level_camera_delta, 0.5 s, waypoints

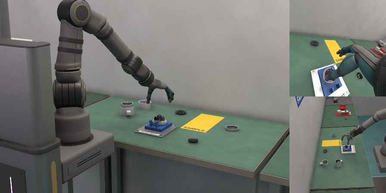R 56 481 1671, 1 94 34, 99 -6 15, 75, tips 13 -4 105, 20 83 106, 5 84 105. Base. Camera 598, 0 27 96, 100 0 0

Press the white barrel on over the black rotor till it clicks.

R485479565507446472499t500500500i500500499m500499500 B500500500
